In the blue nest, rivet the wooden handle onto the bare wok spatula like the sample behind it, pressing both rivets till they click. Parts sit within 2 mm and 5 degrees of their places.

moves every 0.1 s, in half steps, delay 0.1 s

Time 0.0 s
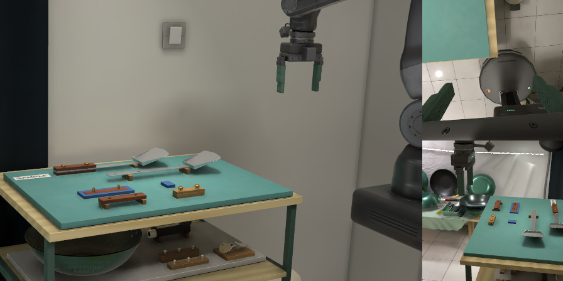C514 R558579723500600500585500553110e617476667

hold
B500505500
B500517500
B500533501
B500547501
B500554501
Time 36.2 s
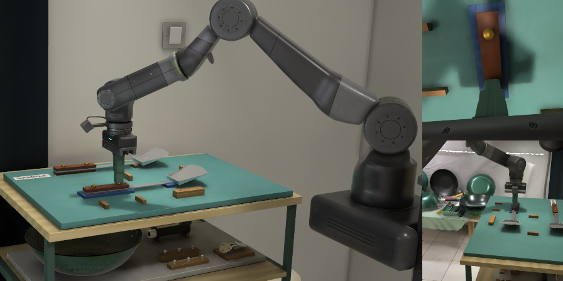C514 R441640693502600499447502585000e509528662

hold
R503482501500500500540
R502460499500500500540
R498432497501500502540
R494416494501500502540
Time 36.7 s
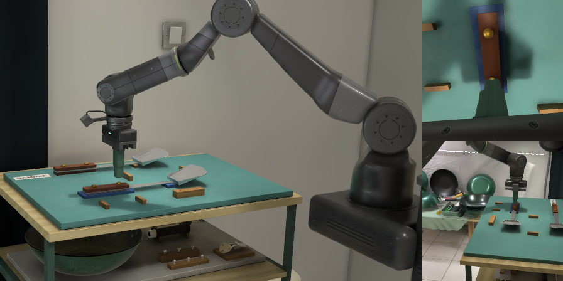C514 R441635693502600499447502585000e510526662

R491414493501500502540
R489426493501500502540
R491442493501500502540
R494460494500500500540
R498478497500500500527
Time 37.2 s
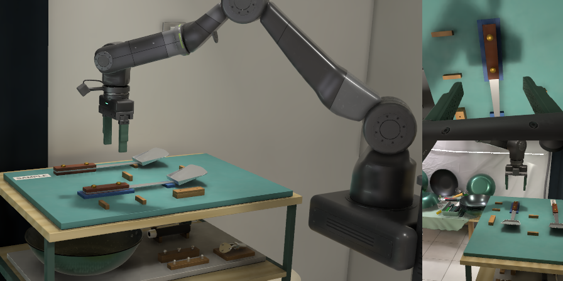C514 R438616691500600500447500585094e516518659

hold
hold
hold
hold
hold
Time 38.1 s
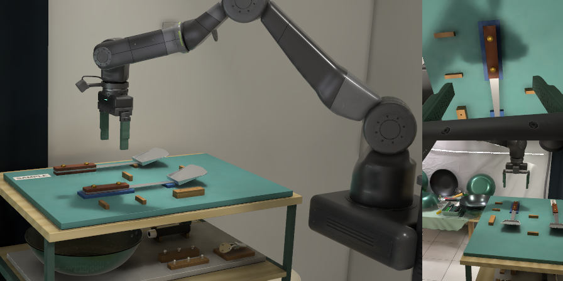C514 R437614691500600500447500585110e516518659

done
